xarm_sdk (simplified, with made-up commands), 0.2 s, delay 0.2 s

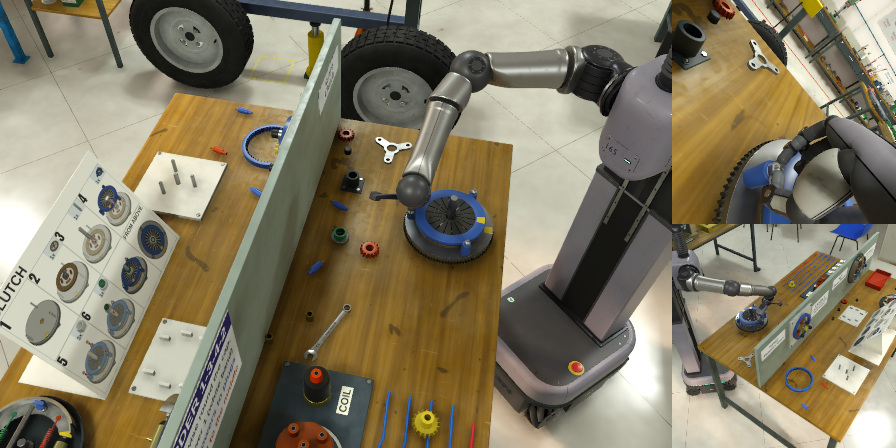R 470 -251 78, -4 -3 -100, -80 -60 5, 3, tips 14 27 90, 16 48 92, 6 37 59, -8 34 52. Base. Camera 1164 490 1244, -34 -53 -78, -84 54 0
arm.set_servo_cartesian([470.5, -250.5, 78.4, 177.2, 0.2, -52.9])
arm.set_gripper_position(27)
arm.move_thumb(14.1, 27.3, 90.2)
arm.move_index(15.8, 48.1, 92.1)
arm.move_middle(5.8, 36.8, 58.5)
arm.move_ring(-8.1, 34.2, 51.9)
base.move(0.0, 0.0, 0.0)

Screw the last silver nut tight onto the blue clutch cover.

arm.set_servo_cartesian([470.8, -250.0, 77.6, 177.2, 0.3, -56.9])
arm.set_gripper_position(0)
arm.move_thumb(16.1, 37.3, 85.2)
arm.move_index(17.8, 37.1, 86.1)
arm.move_middle(5.8, 36.8, 57.5)
arm.move_ring(-8.1, 35.0, 51.1)
base.move(-0.2, 0.1, 0.0)
